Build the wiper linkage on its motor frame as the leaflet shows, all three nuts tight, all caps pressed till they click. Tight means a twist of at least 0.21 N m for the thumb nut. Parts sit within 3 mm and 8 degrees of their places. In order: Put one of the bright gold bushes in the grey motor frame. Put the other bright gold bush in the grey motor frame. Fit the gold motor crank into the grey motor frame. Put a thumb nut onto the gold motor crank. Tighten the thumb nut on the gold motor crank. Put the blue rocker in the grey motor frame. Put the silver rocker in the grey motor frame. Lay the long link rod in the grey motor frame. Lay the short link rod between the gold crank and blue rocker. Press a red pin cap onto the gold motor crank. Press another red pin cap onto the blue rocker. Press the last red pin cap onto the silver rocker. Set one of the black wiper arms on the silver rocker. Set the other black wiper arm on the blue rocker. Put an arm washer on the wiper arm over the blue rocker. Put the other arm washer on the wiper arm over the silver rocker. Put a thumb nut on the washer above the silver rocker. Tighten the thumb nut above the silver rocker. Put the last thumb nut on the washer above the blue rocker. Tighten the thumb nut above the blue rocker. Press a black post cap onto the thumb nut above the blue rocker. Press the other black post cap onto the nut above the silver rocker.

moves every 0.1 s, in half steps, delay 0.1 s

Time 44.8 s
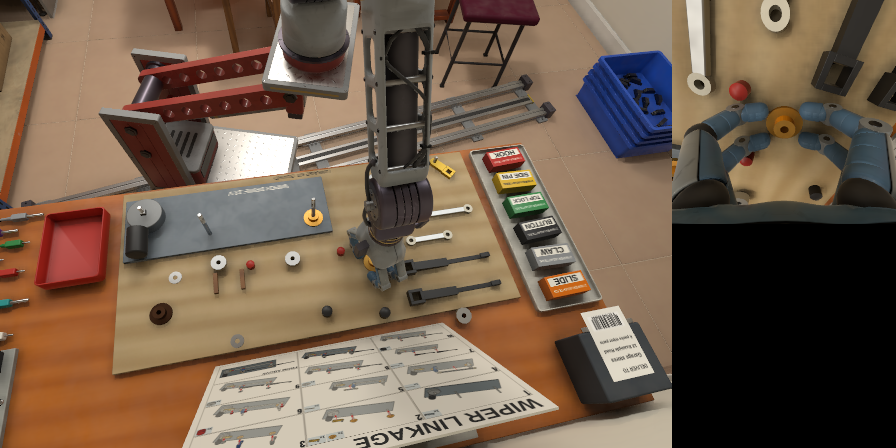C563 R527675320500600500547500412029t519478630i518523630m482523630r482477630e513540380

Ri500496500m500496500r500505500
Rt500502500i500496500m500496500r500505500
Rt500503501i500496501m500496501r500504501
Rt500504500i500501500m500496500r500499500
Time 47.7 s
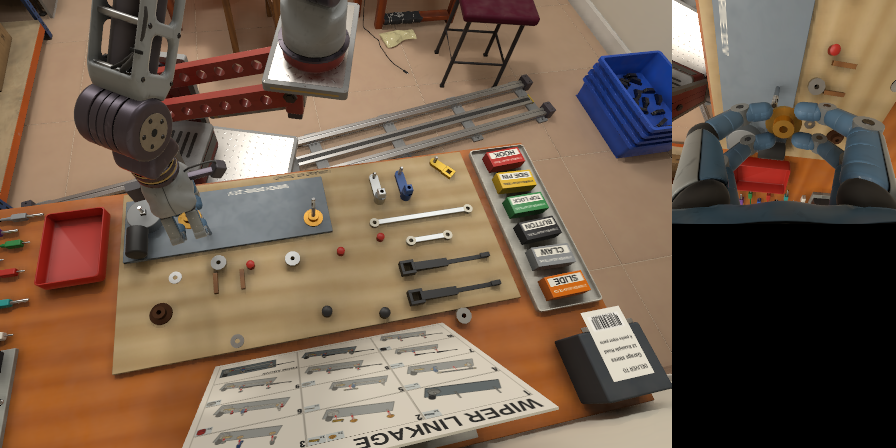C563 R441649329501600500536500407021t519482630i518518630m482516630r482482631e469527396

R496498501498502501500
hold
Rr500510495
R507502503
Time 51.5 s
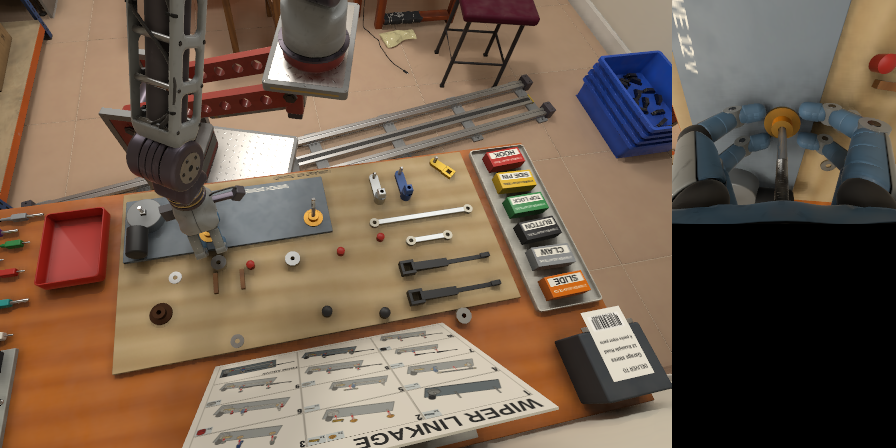C563 R445673332500600500535500406034t518474631i518524630m482523630r482475630e466536387

Rt501498500
Rt501500500
hold
R506488501t500502500
R513464505500504500500t500502500
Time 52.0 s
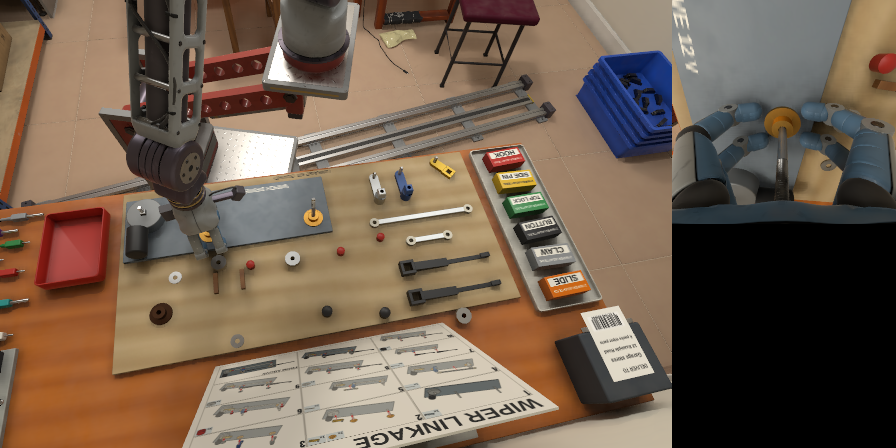C563 R445673332500600500535500406038t519471631i518525630m482525630r482475631e466536387

R540446516500510500500t499503500
R579444530500520500500
R608450539500528500500
R617456545500530500500
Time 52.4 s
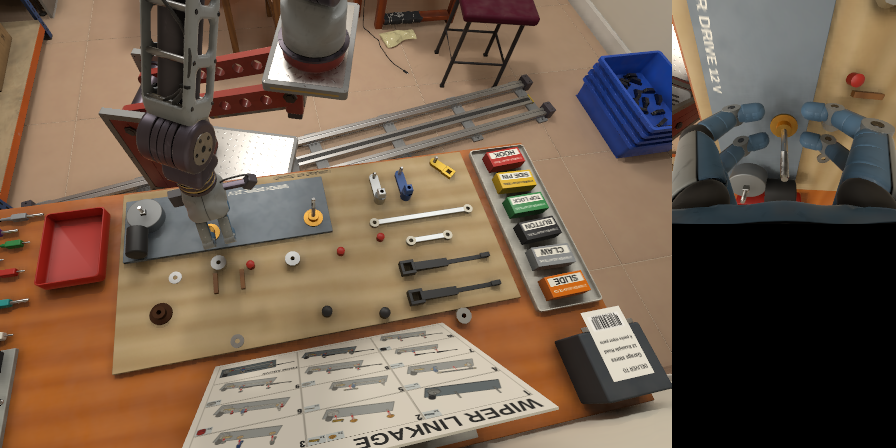C563 R454664335500600500528500404035t518474631i518525630m482525630r482475631e473528393

R618460547502530499500
R620460546502532499500
R619464544502532499500
R621468545502532499500
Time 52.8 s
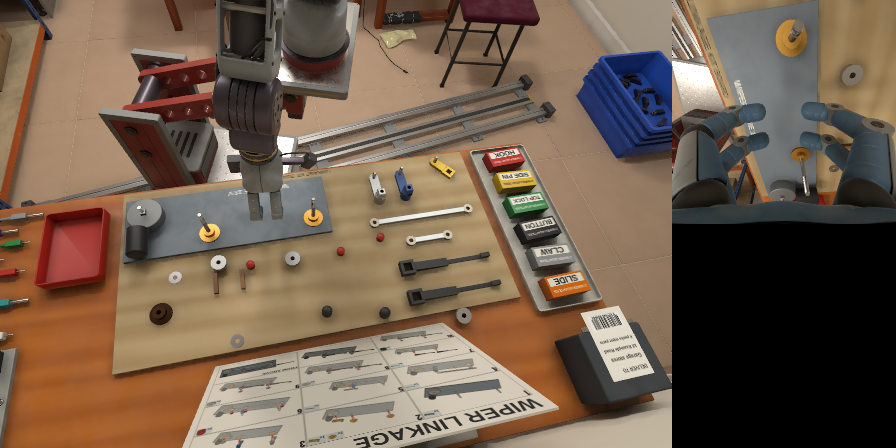C563 R478655345499600500506500400035t518475631i518525630m482525630r482475631e487519404

R622482546502532499500
R624498548499532498500
R624512548499532498500
R625516547500532497500
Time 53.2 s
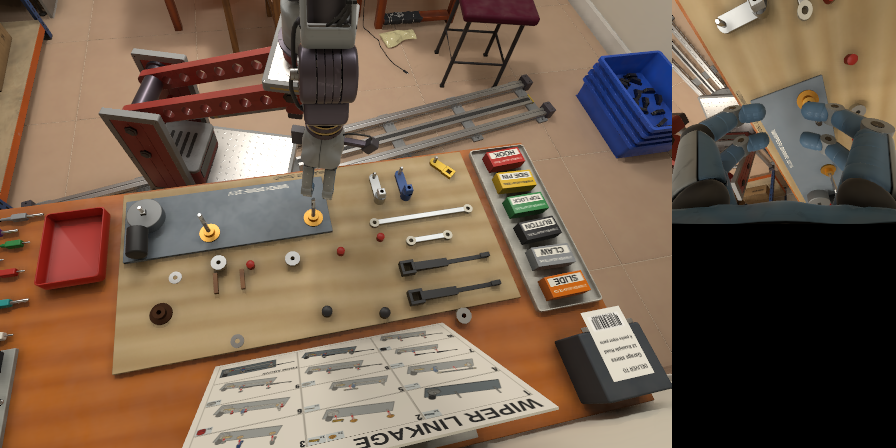C563 R504651354499600500483500401035t518475631i518525630m482525630r482475631e498514413

R624520545502532499500
R624520545502532499500
R625520547500532497500
R625520547500532497500
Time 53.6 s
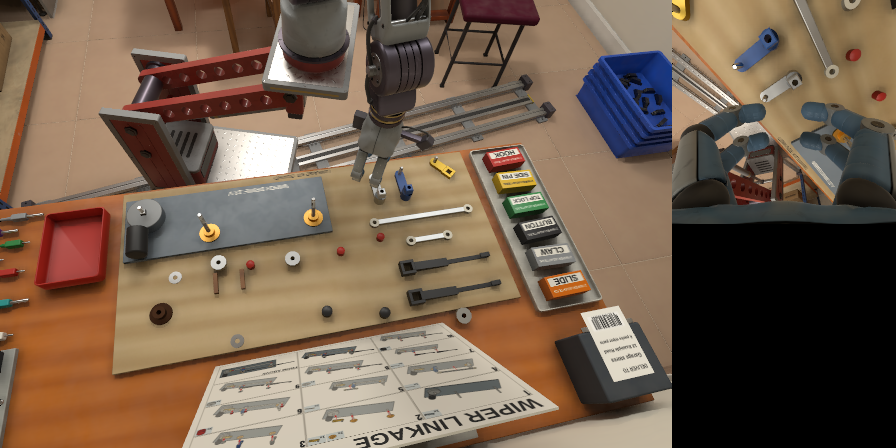C563 R529654364499600500461499408035t518475631i518525630m482525630r482475631e510514415

R625520547500532497500
R625522547502532499500
R612518541500528500500
R592516534499524498500
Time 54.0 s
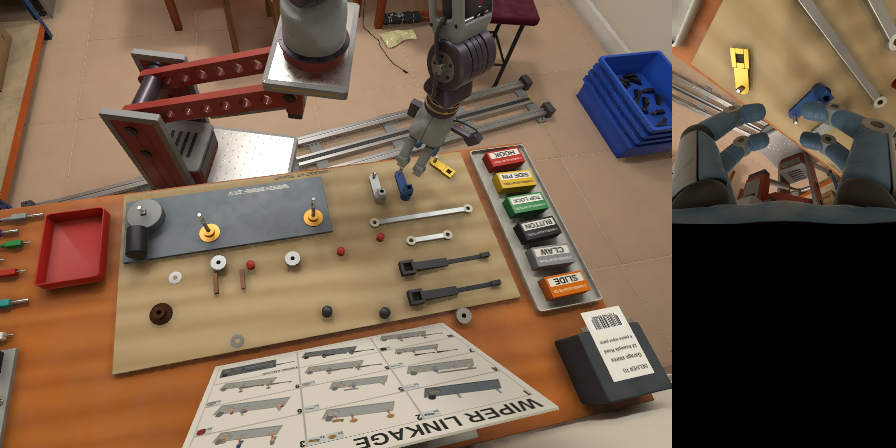C563 R555658374499600500441500419035t518475631i518525630m482525630r482475631e523517417

R559510522500516497500
R528506509
hold
hold
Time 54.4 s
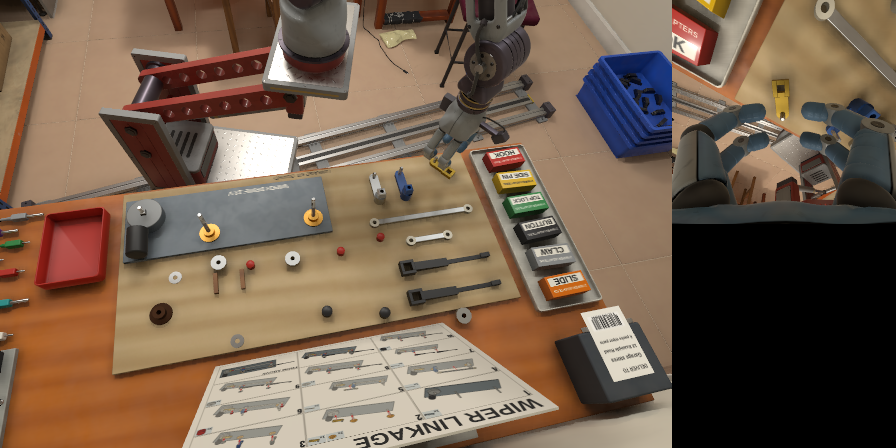C563 R568660379499600500432500427035t518475631i518525630m482525630r482475631e531519418

hold
R498530501500498500500
R500558503500494500500
R501572504500494500500
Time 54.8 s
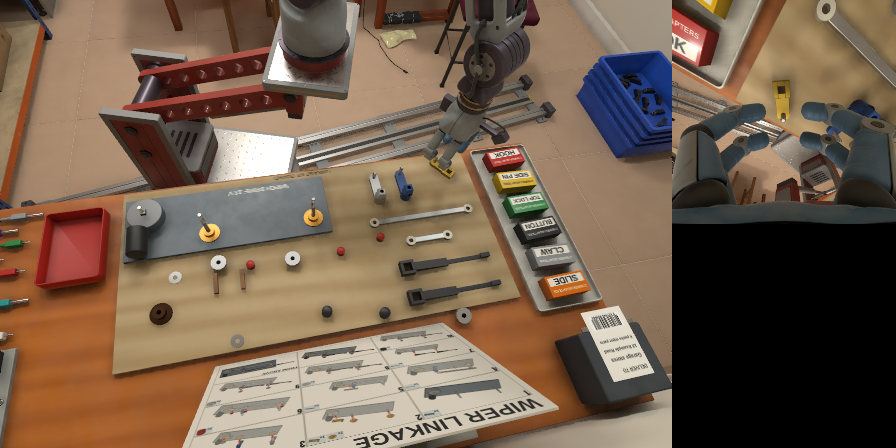C563 R568662379500600500432500426035t518475631i518525630m482525630r482475631e532520417

R500562503499496498500
R500540500
hold
hold
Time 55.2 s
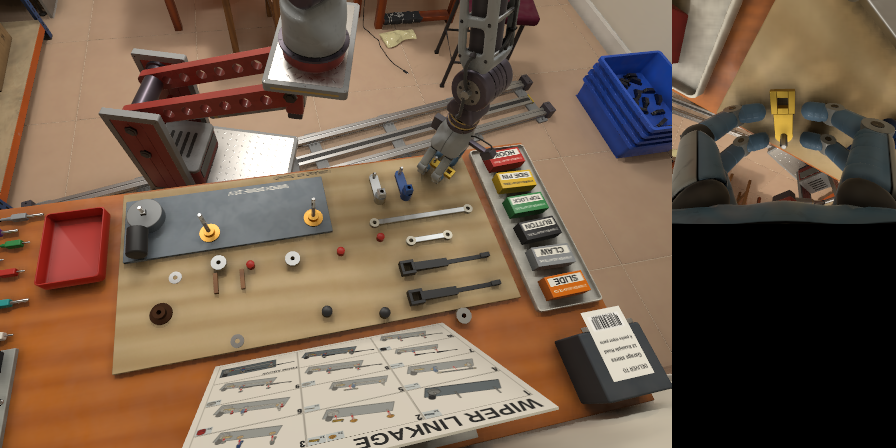C563 R568675380500600500435500424035t518475630i518525630m482525630r482475630e539527410

R500502500
Rt500501500i500499500m500499500r500501500
Rt500504500i500496500m500496500r500505500
hold
Rt500504500i500496500m500496500
Rt500503500i500496500m500496500r500504500
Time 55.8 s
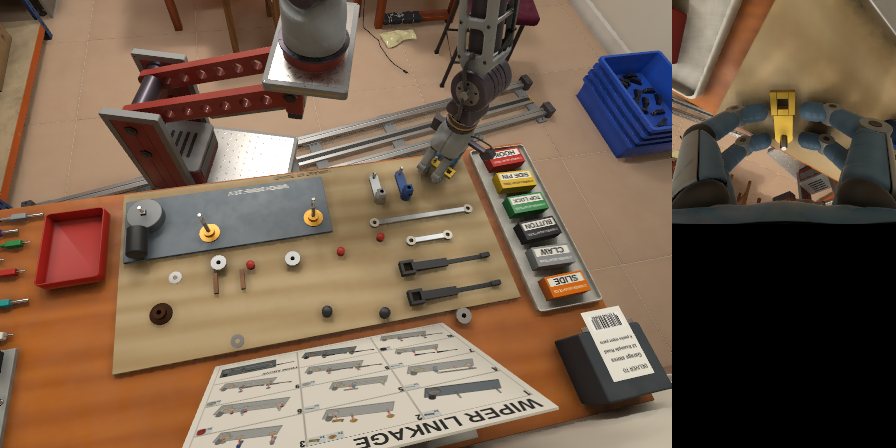C563 R568675380500600500435500424029t518478630i518522630m482522630r482479630e539527410

Ri500496500m500496500r500504500
Rt500502501i500496501m500496501r500504501
Rt500503501i500496501m500496501r500504501
Rt500499500i500501500m500496500r500505500
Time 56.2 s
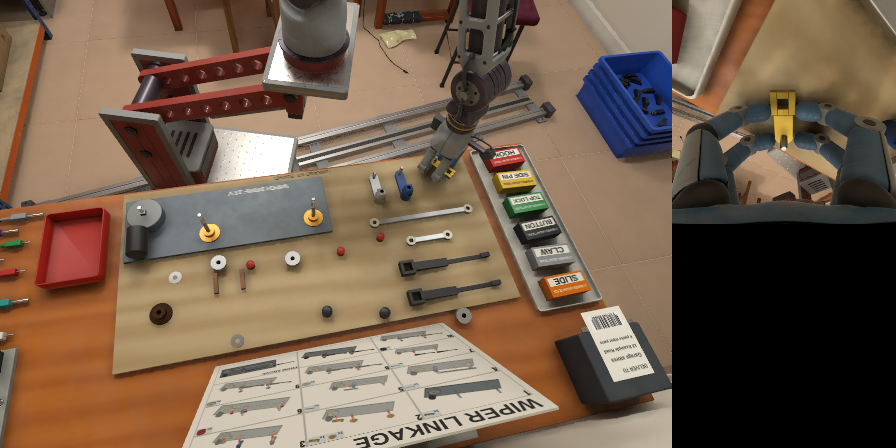C563 R568675380500600500435500424023t518480630i518519630m482518630r482483630e539527410

Rm500495500r500501500
Rt500501499i500497499m500498499r500502499
Rt500505498i500492497m500494497r500506497
Rt500508497i500488495m500491495r500510495
Rm500490495r500511495
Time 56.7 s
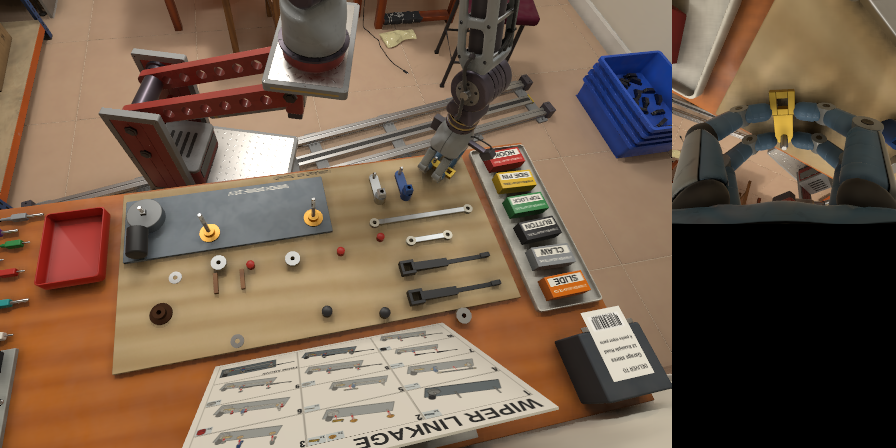C563 R568675380500600500435500424020t518481630i518517630m482515630r482485630e539527410

R500500500
R500490500t500505498i500491496m500491496r500509496
R496478498500502500500i500492497m500492496r500508496
R475464493500510500500t500504498i500493497m500493497r500507496
R448458488500524500500
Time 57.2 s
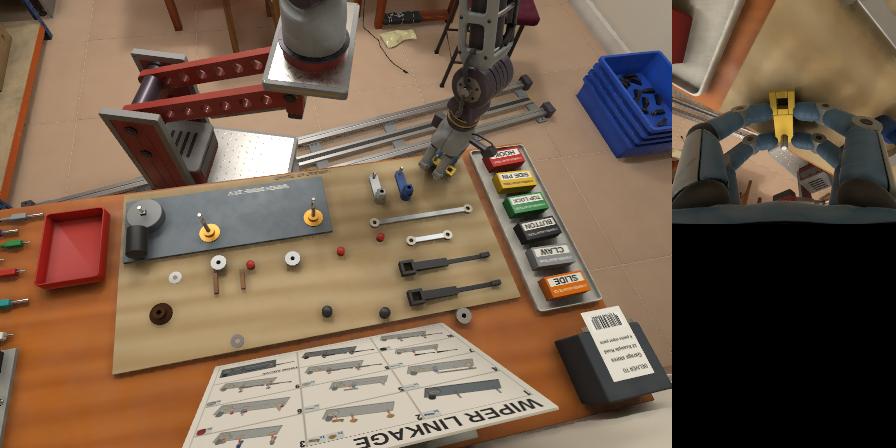C563 R567672380500600500434500425019t518482630i518517630m482515630r482485630e538526411

R414464477500538500500t501505497i500492496m500492496r500508496
R389474470500550500500i500491496m500491496r500509496
R375480468501556502500t500506497i500490495m500490495r500510495
R373482469501556502500
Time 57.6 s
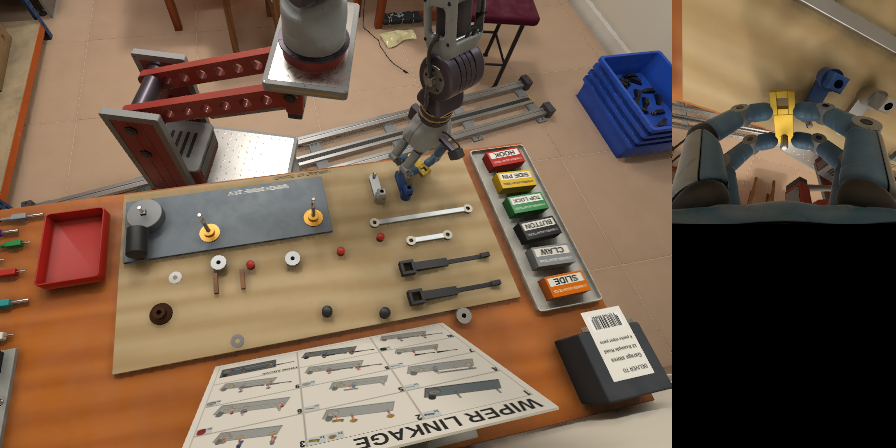C563 R548665375501600500415501448019t519482630i518517630m482515630r482485630e525520412

R375484468498556501500
R372484467498556501500
R372482467500558503500
R374484466501558502500
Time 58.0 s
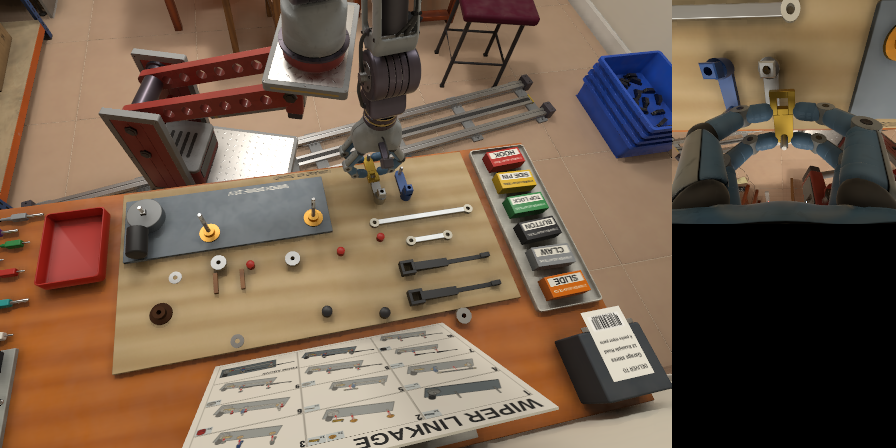C563 R522662368501600500401501485019t518482630i518517630m482515630r482485630e510516411

R375484468501556502500
R372486467500556503500
R372484467500556503500
R374484466500556503500
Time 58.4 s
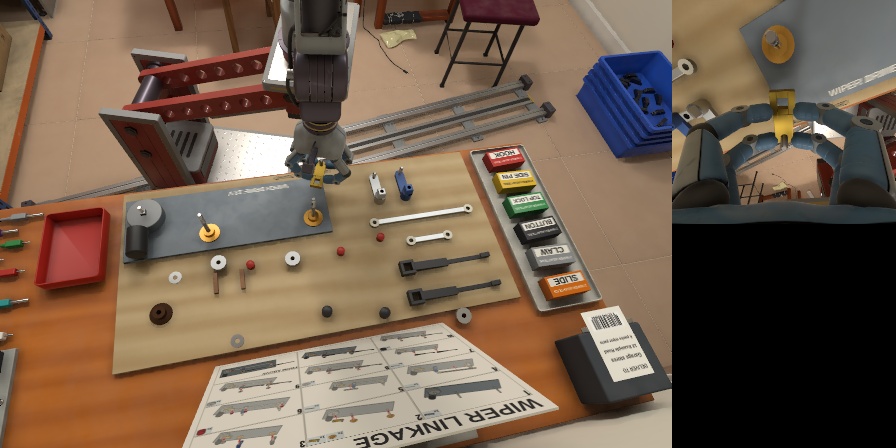C563 R496658362501600500403501526019t518482630i518517630m482515630r482485630e496515411

R374484466501558502500
R372484467501558502500
R372484467500556503500
R374486466500556503500
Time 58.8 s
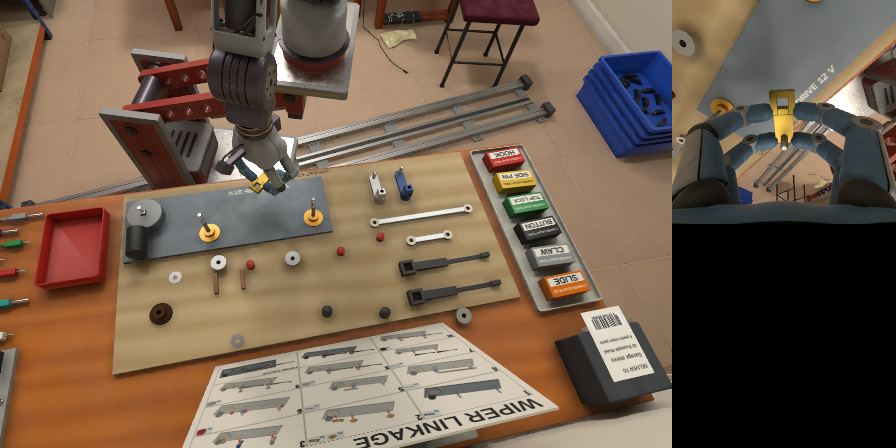C563 R470655355501600500422501562019t518482630i518517630m482515630r482485630e484516410

R373488464500556503500
R371492466501556502500
R374504466501556502500
R381518469501554502500
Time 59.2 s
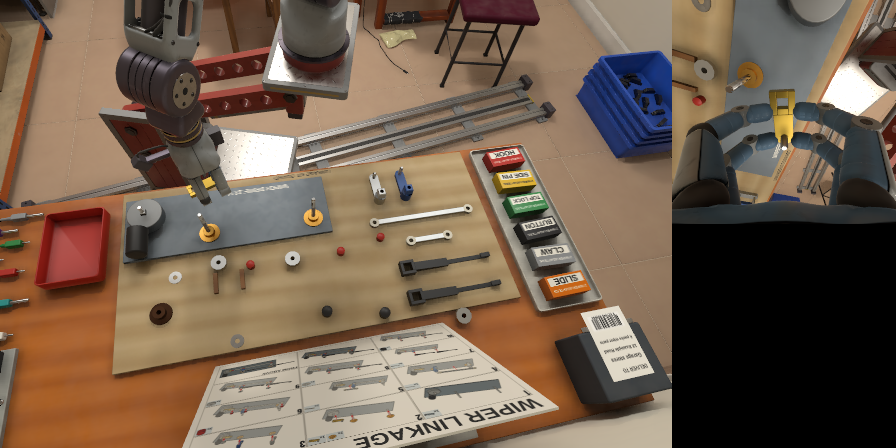C563 R444653348501600500453500588019t518482630i518517630m482515630r482485630e472520407

R401526474500546503500
R426522481500534503500
R460514489
R485504496498506501500
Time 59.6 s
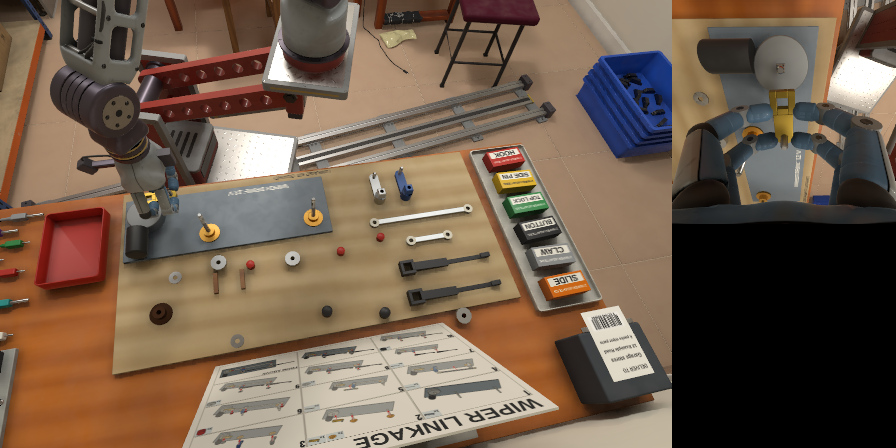C563 R425657343500600500481500598019t518482630i518517630m482515630r482485630e460527401

hold
hold
R489504495
R477508492501500502500
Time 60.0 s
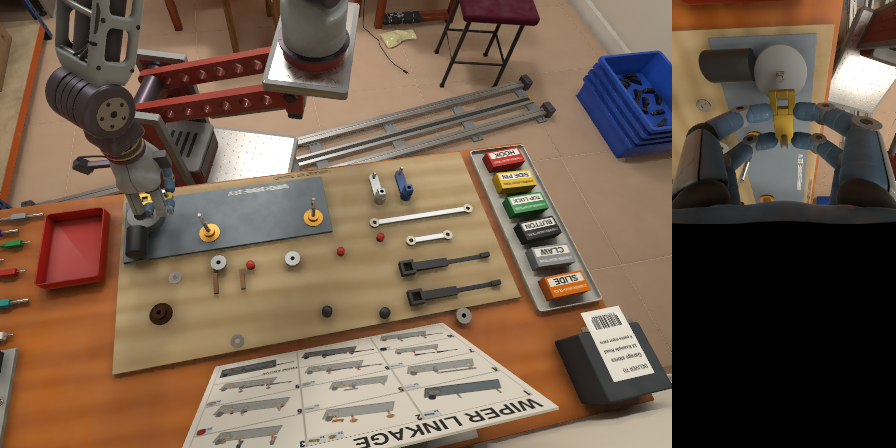C563 R424658343500600500482500598019t518482630i518517630m482515630r482485630e459528400

R477510492
R484512494
R491516497
R497518500
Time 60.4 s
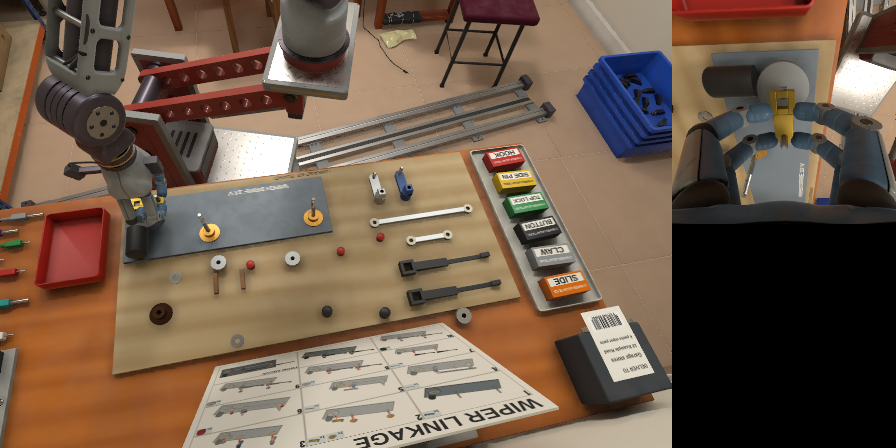C563 R420660341500600500482500598019t518482630i518517630m482515630r482485630e456530398

R500520500
R500522500
R500522500
R501518502
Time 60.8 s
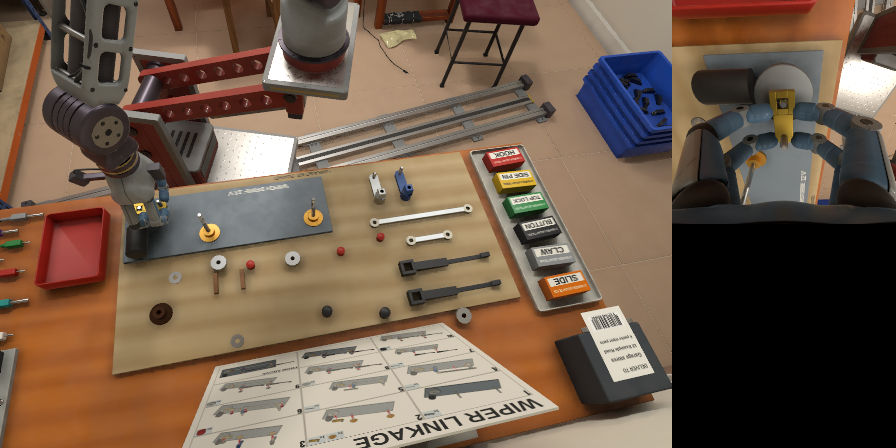C563 R420665341500600500482500598019t518482630i518517630m482515630r482485630e455532396

R500510500
hold
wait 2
R500504500
R500506500
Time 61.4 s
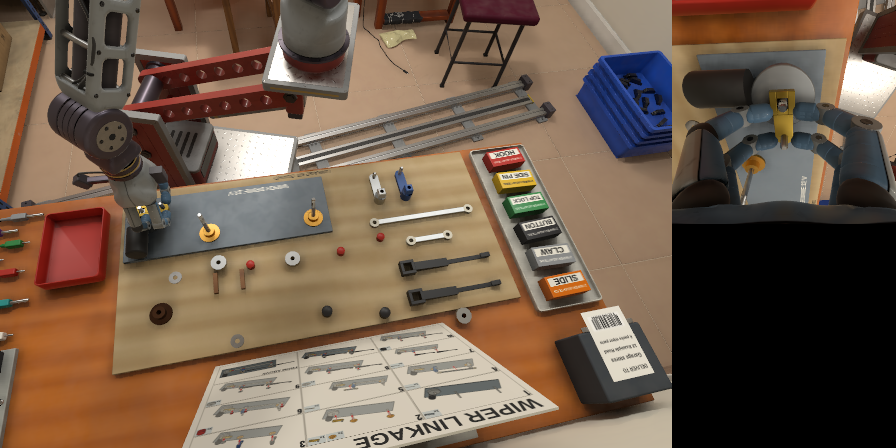C563 R420666341500600500482500598019t518482630i518517630m482515630r482485630e454534395

hold
R500502500
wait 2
R500502500t500503498i500495498m500495498r500506497
Rt500500501i500499500m500499500r500501500
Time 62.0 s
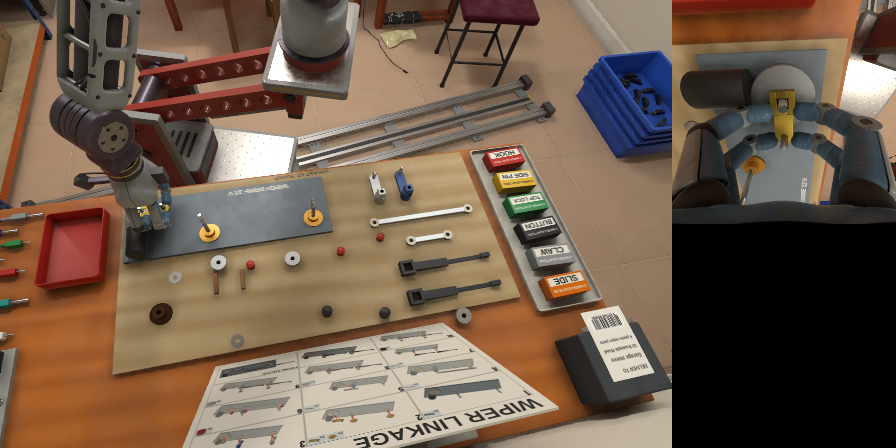C563 R420667341499600500482500598019t518482630i518517630m482515630r482485630e454534395

Rt500499500i500501500m500501500r500499500
Rt500499500
R500502500502502499500t500498500m500501500r500499500
Ri500501500m500501500r500498500
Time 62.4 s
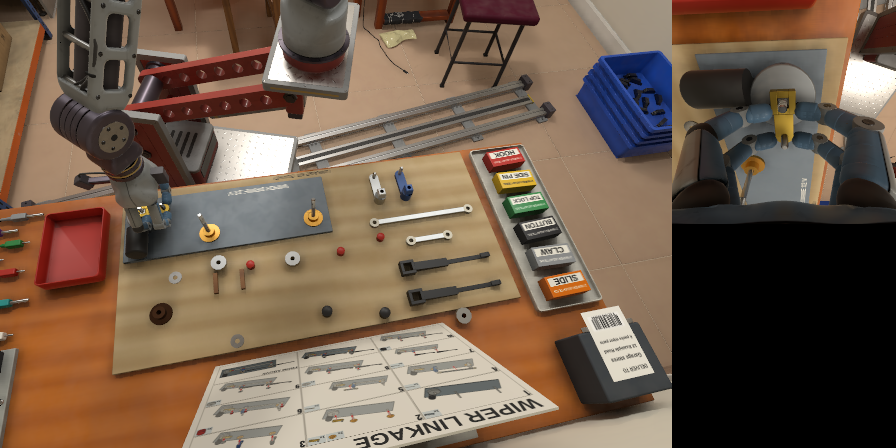C563 R420667342499600500482500598022t518481630i518519631m482517631r482484631e454534395

Rt500494501i500505500m500506500r500494500
Rt500492502i500507500m500507500r500493500
Rt500492502i500505500
Rt501494501
